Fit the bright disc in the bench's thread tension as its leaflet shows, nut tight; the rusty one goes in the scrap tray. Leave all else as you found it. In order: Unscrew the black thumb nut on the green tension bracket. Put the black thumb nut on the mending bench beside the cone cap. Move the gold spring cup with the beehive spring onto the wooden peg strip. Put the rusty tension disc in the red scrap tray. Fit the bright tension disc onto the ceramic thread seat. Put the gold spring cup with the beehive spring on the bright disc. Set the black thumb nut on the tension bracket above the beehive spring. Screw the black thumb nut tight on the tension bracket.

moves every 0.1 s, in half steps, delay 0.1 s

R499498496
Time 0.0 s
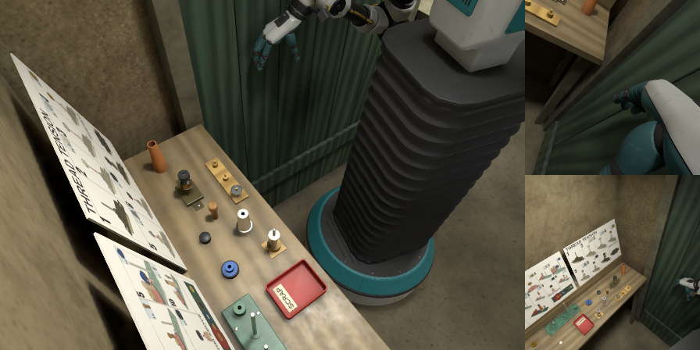C554 R508659471500600500405500468096t515488623i521606624m504606625r487607622l472604602e594649507

Rm500498500
Ri498500500m500481499r500489501l500498501
Ri496500500m500456485r500458494l502476507
Ri495500500m502446462r502437467l506446496
R502498498m502460457r503451448l507440468
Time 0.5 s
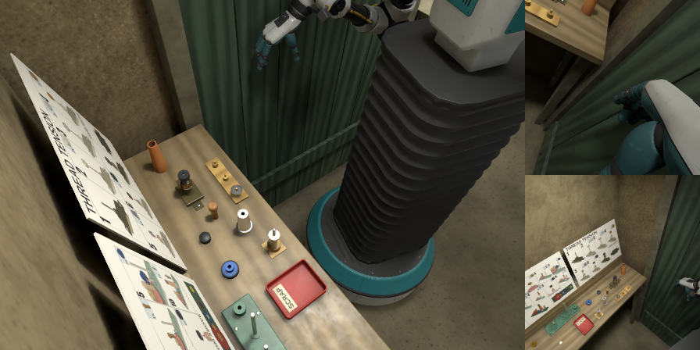C554 R508659470500600500405500468085t515488623i518605624m504571617r487575620l473588608e594649506

Ri498500500m502484470l505463455
Rl501490466
Rm500499494l500500486
Rm500500496r500500498l500502495
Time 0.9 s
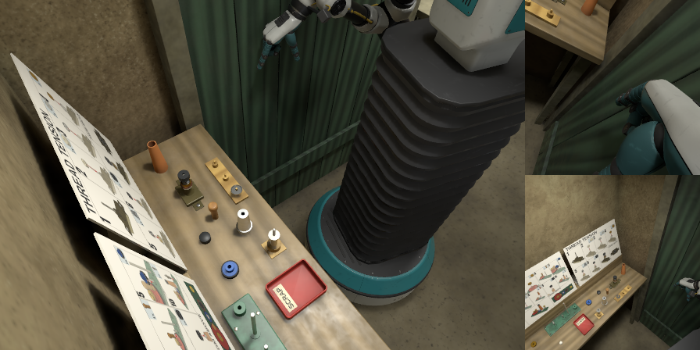C554 R508659471500600500405500468072t515488623i515605624m506544577r490540571l478538563e595649507

Rm500500497r500501496l500501497 B501503504
B504512516
Rr500500498 B508523531
Rr500500499 B512534545
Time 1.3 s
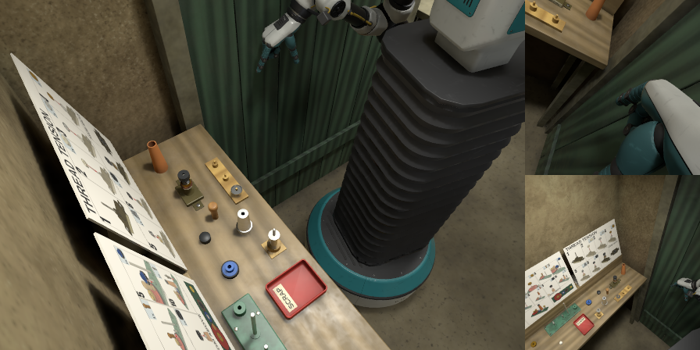C554 R508659465500600499406500465072t515488623i515606624m506544575r490541567l478539560e593649504

B514543556
B516549565
B517552569
B517554570
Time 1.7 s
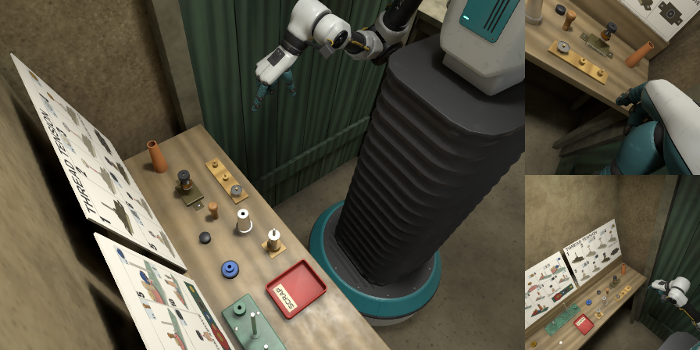C554 R505658423500600500414500449072t515488623i515606624m506544575r490540566l478539560e583650479

B515550566
B514545561
B512537550
B509528537
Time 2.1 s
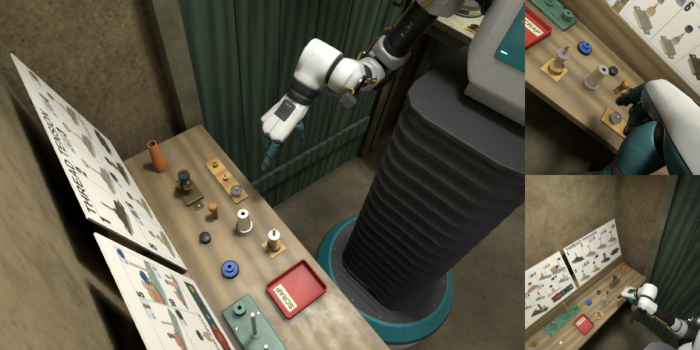C554 R511659375500600500427500432072t515488623i515606624m506544575r490540566l478539560e574649445

B506517522
hold
hold
hold
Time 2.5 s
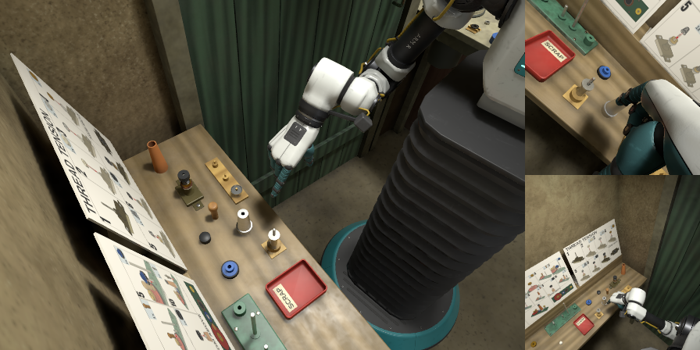C554 R513659367500600500430500429072t515488623i515606624m506544575r490540566l478539560e574648439

hold
hold
hold
hold
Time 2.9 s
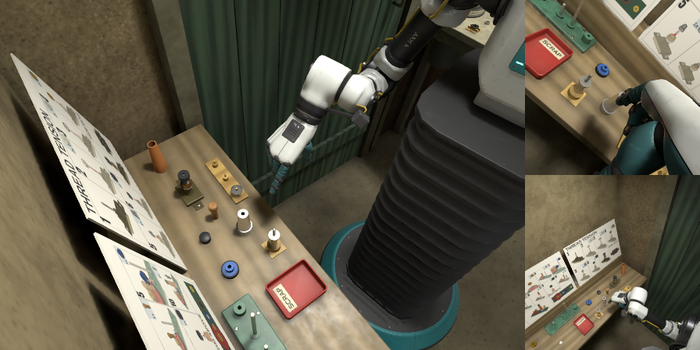C554 R513659368500600500429500429072t515488623i515606624m506544575r490540566l478539560e574649438

hold
hold
hold
hold
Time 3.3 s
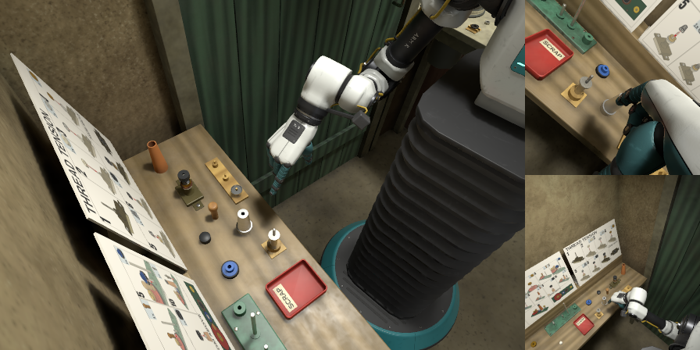C554 R513659368500600500429500429072t515488623i515606624m506544575r490540566l478539560e574649439

R499498496
R489500494
R472506491502500500500
R453510491504502499500
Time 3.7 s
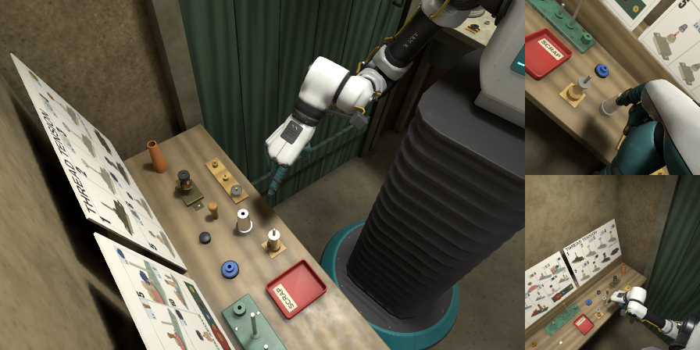C554 R510659367501600500429501429072t515488623i515606624m506544575r490540566l478539560e571648439

R435512493504504501500
R417512494502506502500
R404508499502508502500
R396500509502510502500
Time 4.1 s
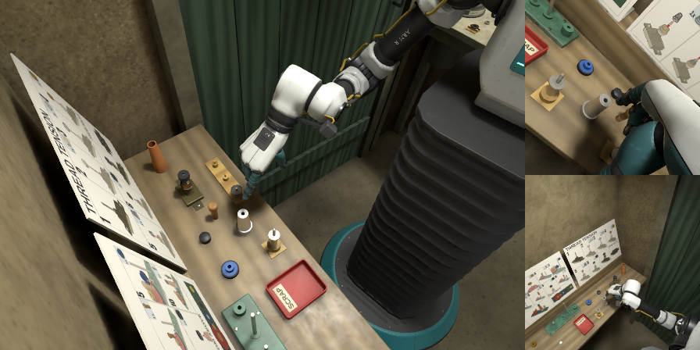C554 R493662367501600503427503432072t515488623i515606624m506544575r490540566l478539560e559644438

R389494516500514500500
R389486524500516500500
R390480532498518502500
R401474534497516505500
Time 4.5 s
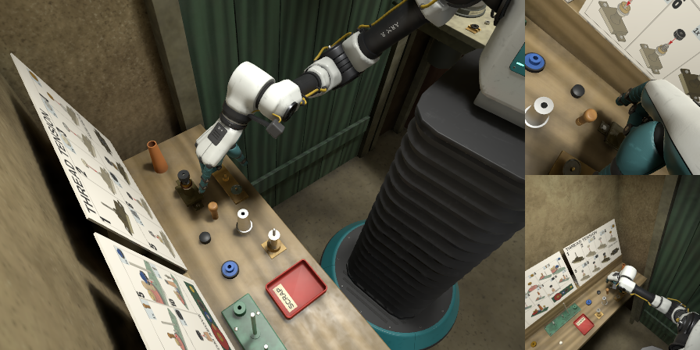C554 R472661371502600503421503439072t515488623i515606624m506544575r490540566l478539560e547638437

R417472535496516503500
R436474529496514503500
R457480521496510503500
R478486513
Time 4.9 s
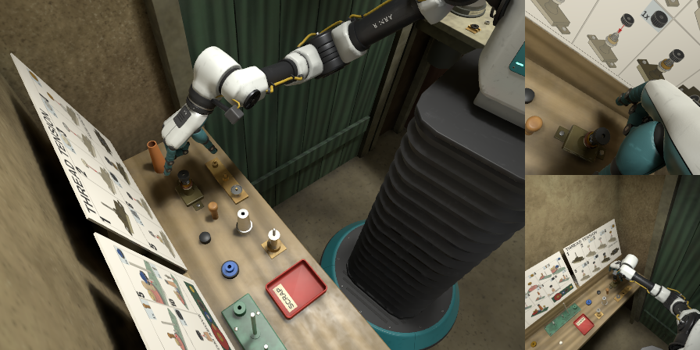C554 R454656378501600500414501449072t515488623i515606624m506544575r490540566l478539560e536629438

hold
R502496500
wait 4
R504496499
R506494499
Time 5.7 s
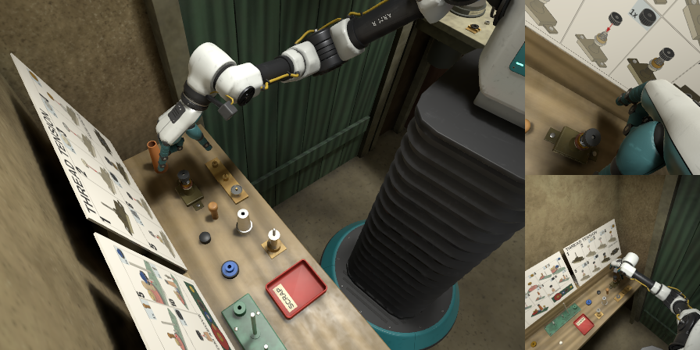C554 R453656379500600500414500449072t515488623i515606624m506544575r490540566l478539560e536628438

hold
hold
R502496498500504500500t500501500i500499500
R500498498500516500500t500512501i500489501
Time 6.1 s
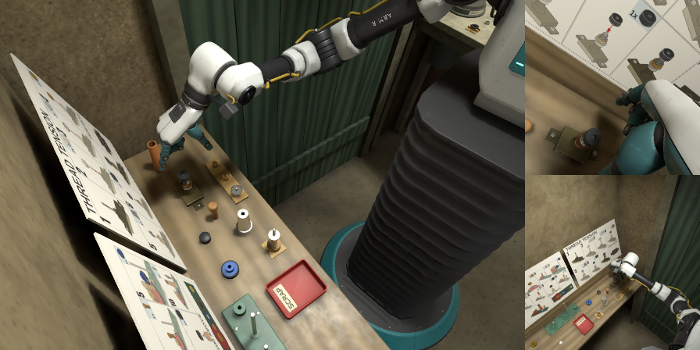C554 R453655379500600500413500450071t515488623i515605624m506544575r490540566l478539560e536629438

R497500496500526500500t500512501i500487501
R495504495500532500500t500514501i500485501
R495504495500534502500t500513500i500486500
R495508495502534502500t500513500i500488500
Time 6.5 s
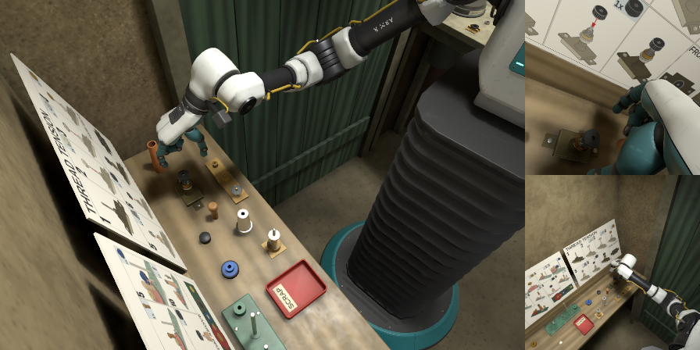C554 R452657378500600500404500470045t515505625i515586625m506544575r490540566l478539560e538633431

R495510497500534500500t500506500i500495500m500500499l501500499
R497512496500534500500t501518498i501483498m500500497r500500498l501500498
R500514498500534500500t500503500i500495500m500499500r500500499l501500500
R502516498502532502500t501517497i501483497m500500499r500500498l500500499
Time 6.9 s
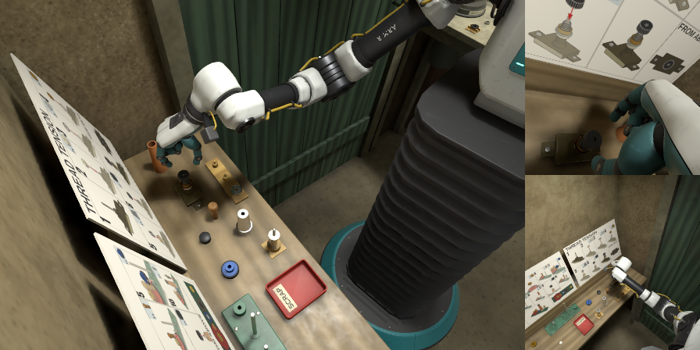C554 R451659378500600499400500493024t516519624i516572625m506544573r490540565l479539559e539636423

R502516500502532502500t499494501i499508501m500500502r500500501l500500501
R504516499500534500500
R504516499500534500500m500500501
R502514500500534500500
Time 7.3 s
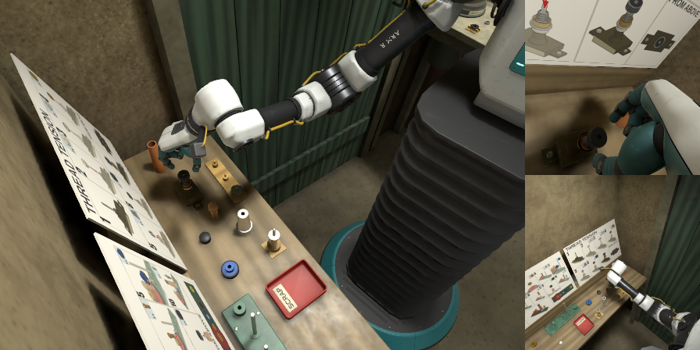C554 R451664378500600500402500517029t515516625i515578625m506544574r490540566l479539560e541638415

R502514500500534502500
R502512500502534500500
R504510499502534500500
R502508500500534500500
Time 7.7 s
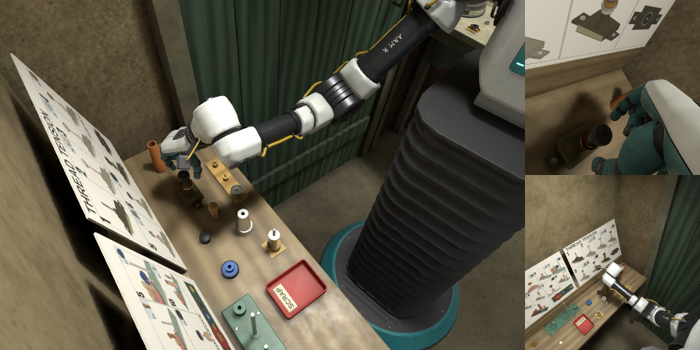C554 R450667378500600500409500542032t515514625i515579625m506544574r490540566l479539560e542638407

R502508500500534500500
R502502502500532502500
R504500501500530502500
R504498501500520500500
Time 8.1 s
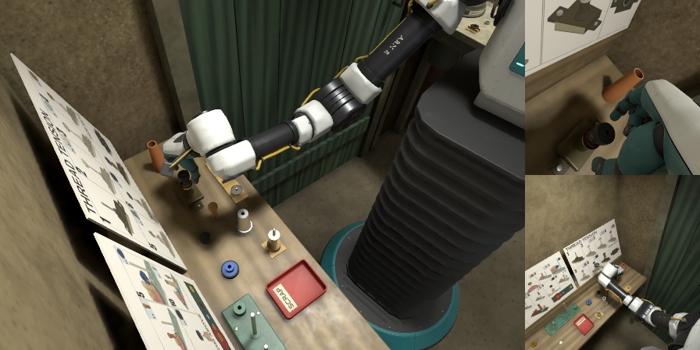C554 R451669378500600500424500565032t515514625i515579625m506544574r490540566l479539560e540636399

hold
R502496500
hold
R502498500t500507500i500495500
R498504500
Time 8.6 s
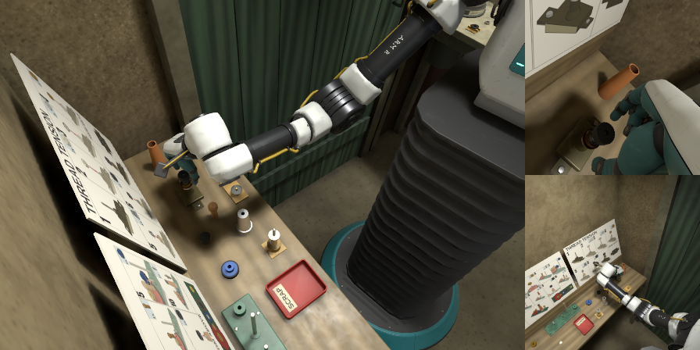C554 R450669378500600500426500567032t515514625i515579625m506544574r490540566l479539560e540636398

R494508501i500495500
R494506501t500505500i500495500
Rt500505500i500495500
Rt500505500i500495500
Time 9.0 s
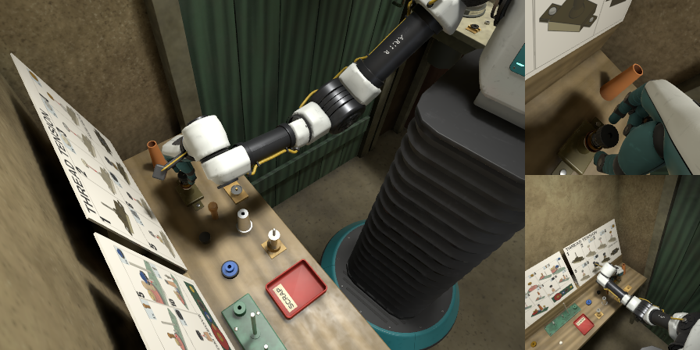C554 R449671378500600500426500567021t515522625i515572626m506543574r490540566l479539560e539635397

Rt500506500i500495500
Rt500506500i500495500
R504496501500498500500t500506500i500494500
R502496500500486500500t500500499i500497500
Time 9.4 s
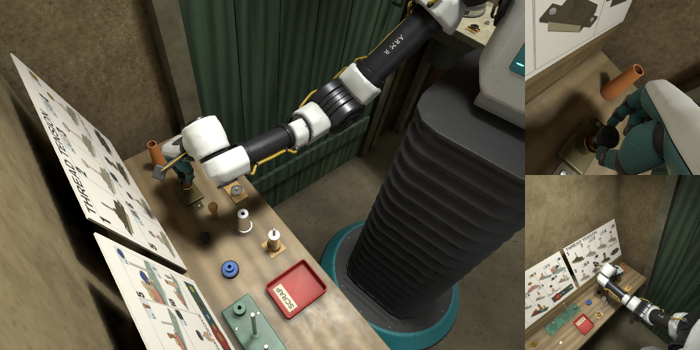C554 R449671378500600500426500567013t515528625i515567626m506543574r490540566l479539560e539635398

R502496500500472500500t501511497i501489497m500500499r500500499l500500499
R502496502500454500500t502522493i503479493m500500497r500500497l500500497
R502496502500438502500t503530489i505472489m500500497
R502496502500418502500m500500497r500500497l501500497
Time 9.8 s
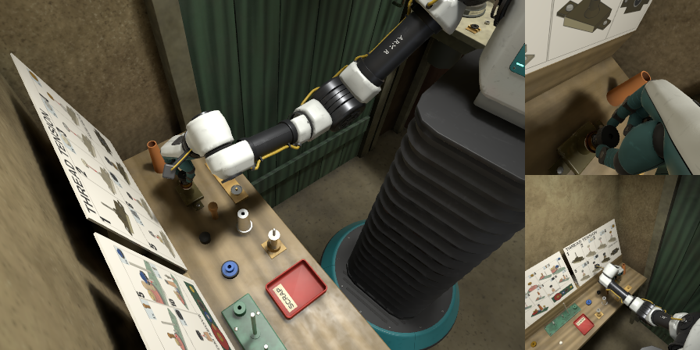C554 R449671378500600500414500551011t516529625i515565625m506543573r490540565l479539558e541637403

R502494500500398500500t503530488m500500497r500500497
R502494498500388500500t507530488i495474488m500500497r500500497l501501498
R502494498498390500500t511529489i494474488m500500497r500500497l500500498
R501494496498398498500t514528489m500500497r500500497l500500498
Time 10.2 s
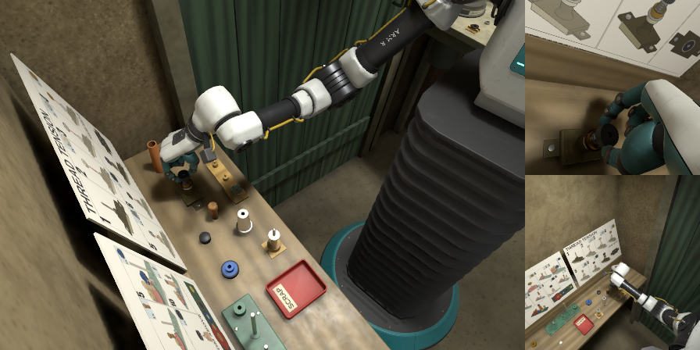C554 R449672379500600501404500474006t508532623i528562625m506543568r490540561l479540555e540636427

R500494498498408500500
R500494500498428500500t511530488i503474489m500500497r500501498l500501498
R502494500498462500500t505530488i505474490
R504494497t501530488m500501498r499501498
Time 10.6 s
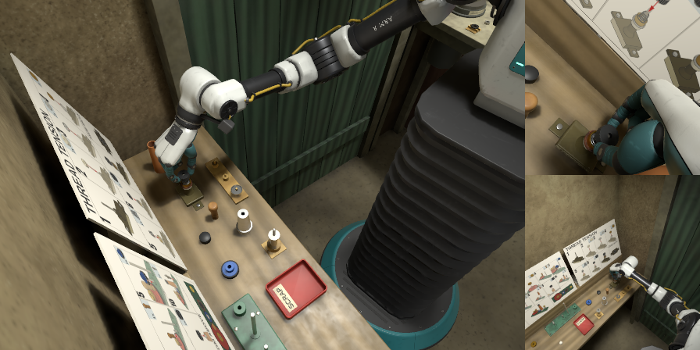C554 R449671378500600501432500426010t520529625i515565625m506544565r491540558l479540553e535630433

Rt499529489r499501499l500501499
Ri500472488m500501499
Rt503516495i497482493
R502496498t505501500i500499500m500499500l500499501
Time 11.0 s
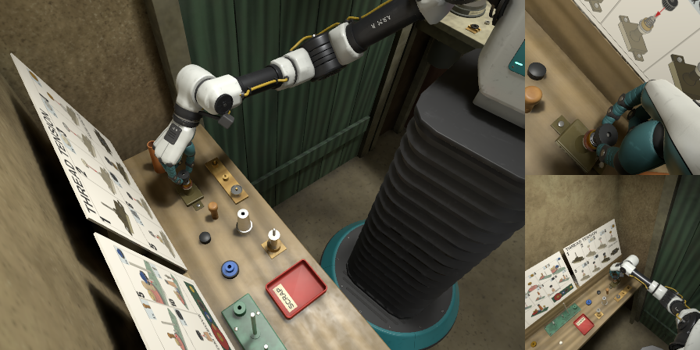C554 R449671379500600500436500423010t515530624i521565626m506545563r490542557l478541551e535629434

R493496505t505498500i503502500m500499501r500499500
R481496516t504497499i502504500
R484496530t501494499i500507500m500500502r500500502l501500501
R500496541500500500500t497494500i497506500m500500506r500500504l501498503
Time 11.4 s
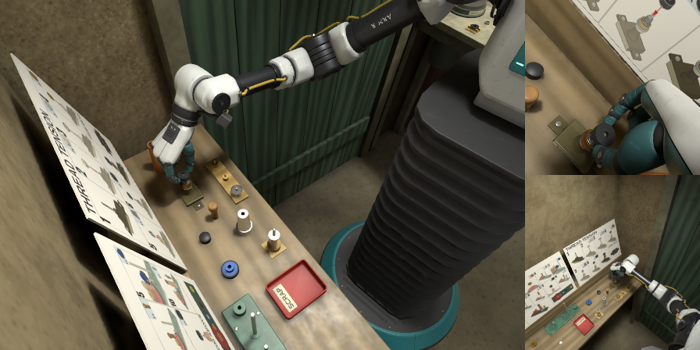C554 R447671380500600500436500423015t520526625i521567626m506544564r490541557l478540552e534628433

R522496526t496497500i496502500m500500506l501499505
R533496489m500500506r500499506
R542496465m500500505l500500503
R555498460i499496499r500500504
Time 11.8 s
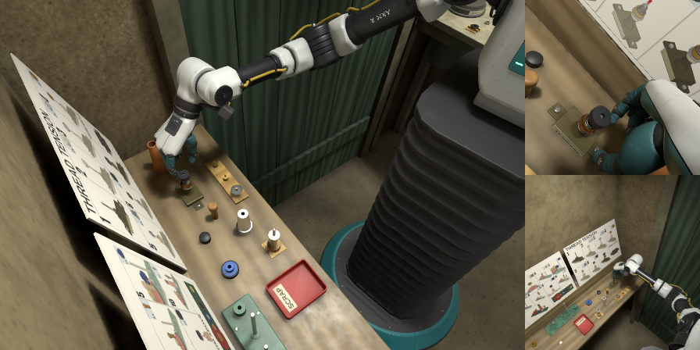C554 R449671383499600500436499423024t516522624i515577626m506544571r490540563l479539557e536628440

R542498457i500490498l500500502
R493498446i500489498m500500501
R458496453i500497500
R454498495i500501501
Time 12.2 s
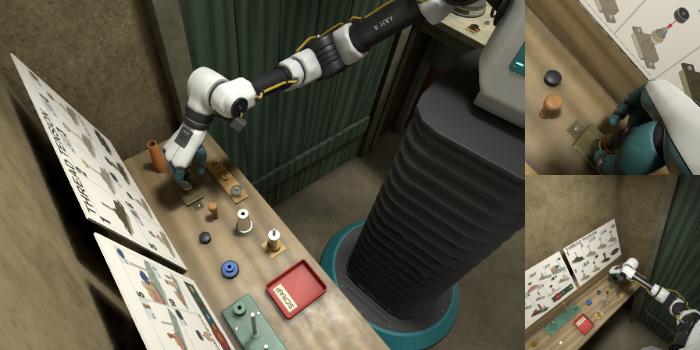C554 R454671374499600500436500423020t516522624i515570625m506543574r490540566l478539559e537632433

R457498529
R453496538t497501500
R466496546t491503500
R504494562t486512500
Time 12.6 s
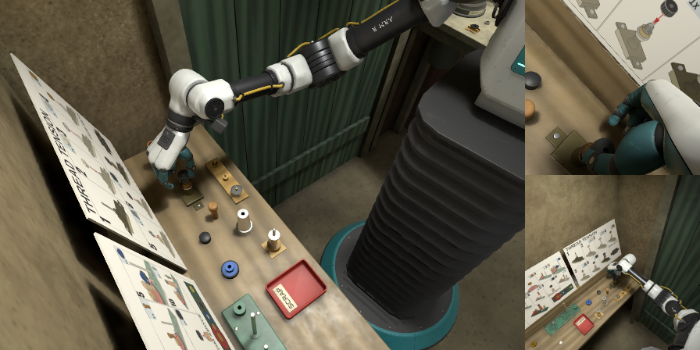C554 R445671376501600500436501423030t527512625i515571626m506543574r490540566l478539559e532628427

R544498546t494507499
R551494500t498502500
R550494465t501499500
R553496461
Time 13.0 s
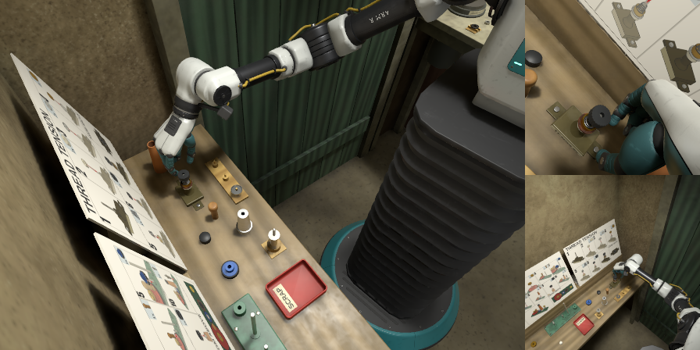C554 R450671384499600500436500423021t513523624i513576626m506543574r490540566l478539559e536628440

R542498455i502491499
R493496446i502489499
R458496453i501496500
R454498495i500499500
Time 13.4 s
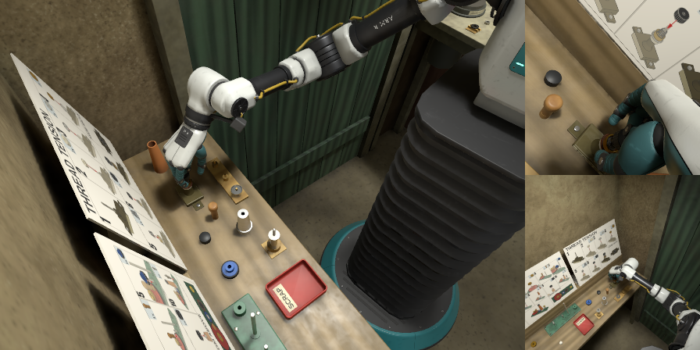C554 R454671374499600500436500423020t515522624i515571625m506543574r490540566l478539559e537631434

R457498529i499501500
R452496536
R464496546t491504500i500501500
R506496560t488512499
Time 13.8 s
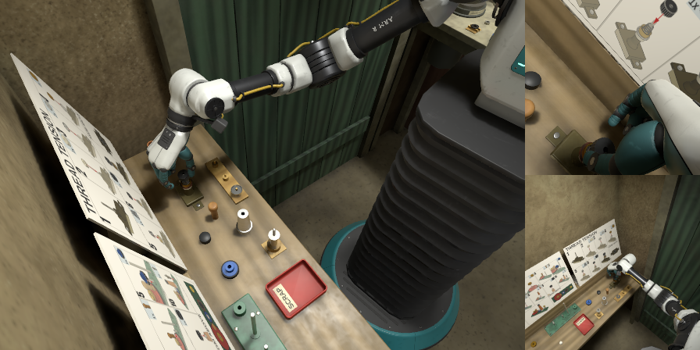C554 R444671377500600500436500423029t521513625i515571625m506543574r490540566l478539559e531627428

R544498546
R551494500t499501500
R550492465
R555496460t501499500
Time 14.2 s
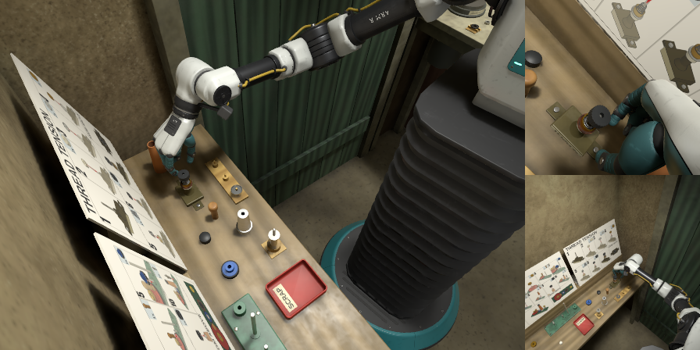C554 R449671383499600500436500423022t514523625i514576626m506543574r490540566l478539559e536628440

R540498457i502491499
R491496447i502489499
R458496451i500497500
R456498493
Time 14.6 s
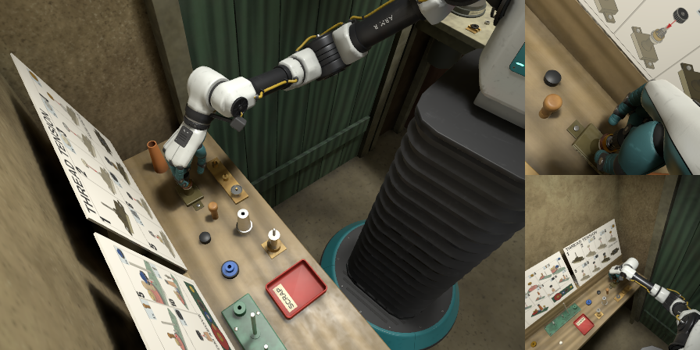C554 R454671374499600500436500423020t515522624i515571625m506543574r490540566l478539559e537631434

R459498531i499501500
R453496538
R464496546t491503500
R504496562t487511499
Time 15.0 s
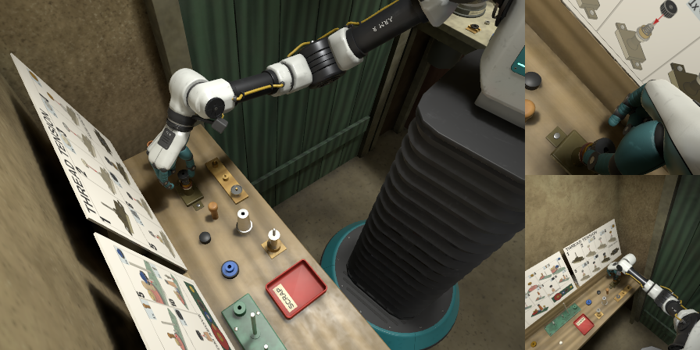C554 R444671377500600500436500423029t521513625i515571625m506543574r490540566l478539559e531627428

R542498547t495507499
R551494500t499502500
R550492465t501500500
R555496460
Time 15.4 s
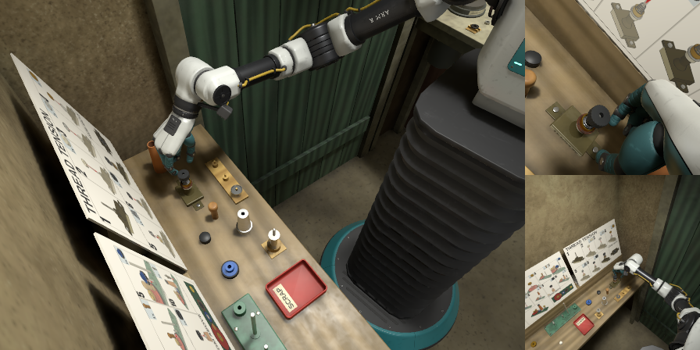C554 R449671384499600500436500423019t513523624i514571625m506543574r490540566l478539559e535626440

R542498455t501499500i502491499
R493498446i502489499
R456496454i501497500
R454498495
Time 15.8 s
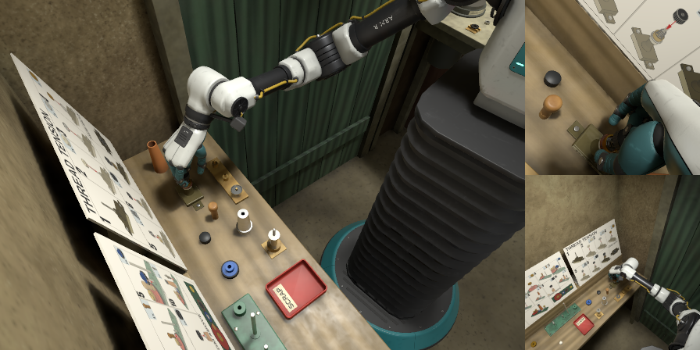C554 R453670373500600500436500423020t515522624i515570625m506543574r490540566l478539559e535631429

R459498531i500501500
R455496538
R467496531t491503500
R511496516
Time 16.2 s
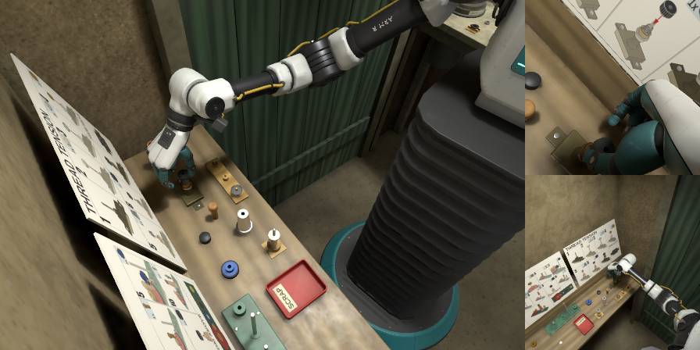C554 R444671377500600500436501423029t522513625i516571625m506543574r490540566l478539559e531627427

R545498501t493509498
R536496497t497503499
R516494497t499500500
Rt502498500
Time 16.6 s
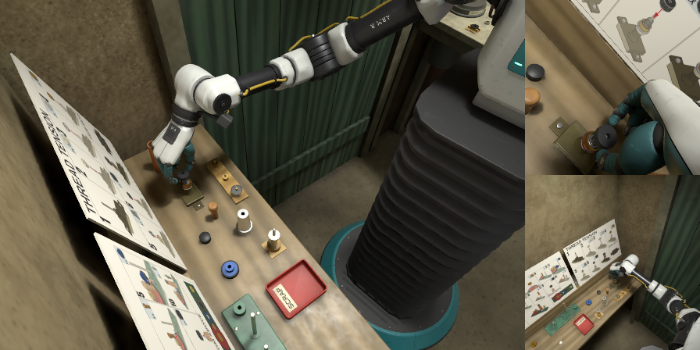C554 R449671378500600500436500423018t513524624i516571625m506543574r490540566l478539559e534629434

hold
R493498507t501499500
R481496518
R482496530
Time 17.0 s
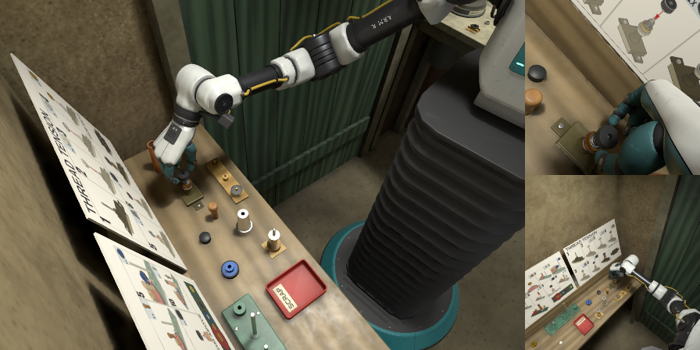C554 R448671379500600500436500423020t514522624i516571625m506543574r490540566l478539559e533628434

R500496541
R522496526
R535494489
R542496463
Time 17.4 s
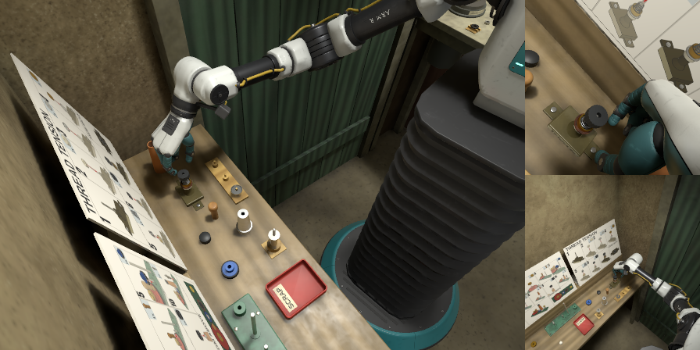C554 R448671385500600500436500423020t514522624i516571625m506543574r490540566l478539559e534626440

R553498459500498498500
R542498457i502490500
R493496446i502489499
R458496451i500497500
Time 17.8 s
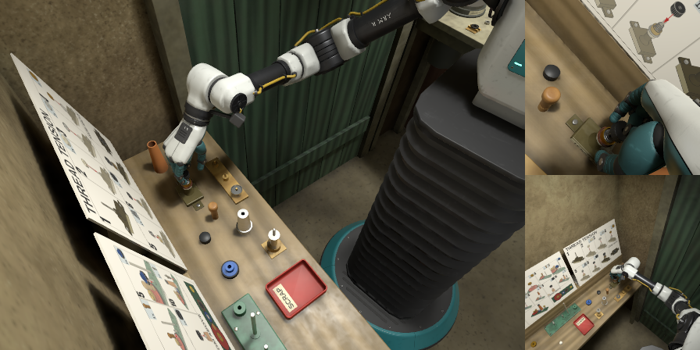C554 R455671376500600500436500423021t515522624i515572625m506543574r490540566l478539559e537631434

R456498493
R459498531i499501500
R453496538
R464496546t491503500
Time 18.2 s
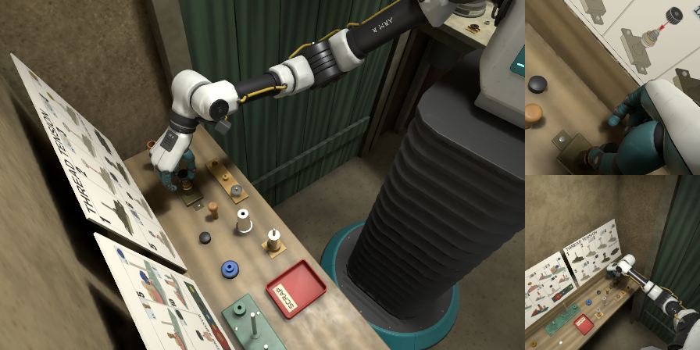C554 R447671374501600500437501423023t524519624i515571625m506543574r490540566l478539559e533629428

R506496560t490511499
R544498548t496506499
R551494502t499502500
R548492464
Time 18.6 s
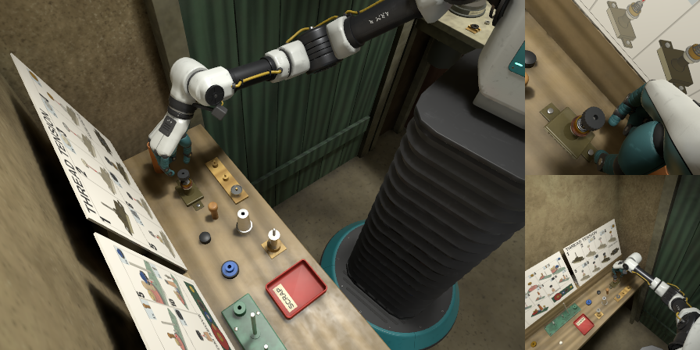C554 R447671385500600500436501423020t514523624i515571625m506543574r490540566l478539559e533626439

R553496459t501499500i501500500
R542498455t501499500i502491499
R493496446i502489499
R458496453i500496500
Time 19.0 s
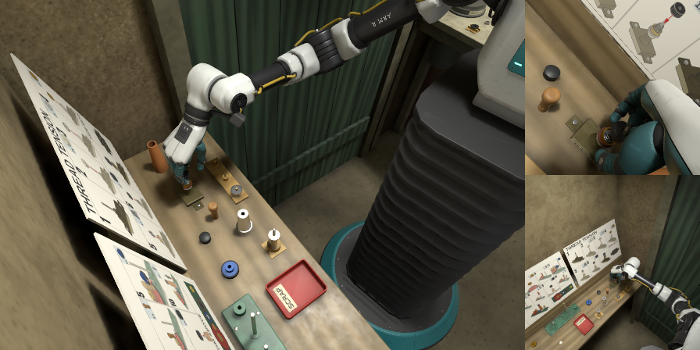C554 R455670376500600500436500423021t515522624i515572625m506543574r490540566l478539559e537631433

R456498495i500500501
R459498531i500501500
R453496538
R464496546t491503500
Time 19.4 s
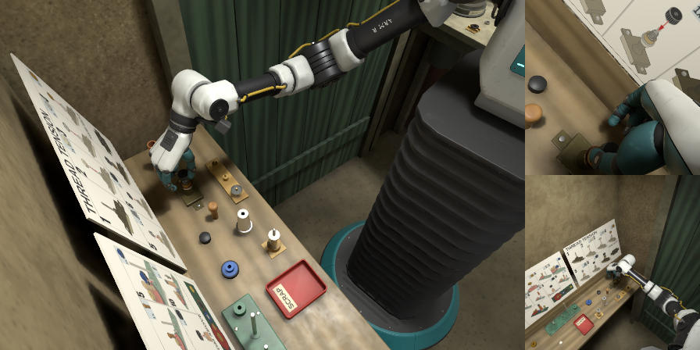C554 R447671374501600500437501423023t524519624i515571626m506543574r490540566l478539559e533629428

R504496558t490511499
R544498546t496506499
R553494502t499501500
R550494465
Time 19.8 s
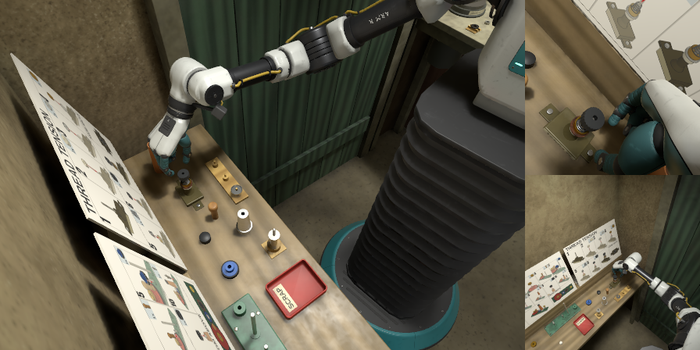C554 R448671385500600500436500423019t514523624i515571625m506543574r490540566l478539559e534626440

R553496459
R542498455i502490500
R493496446i502489499
R458496453i500497500
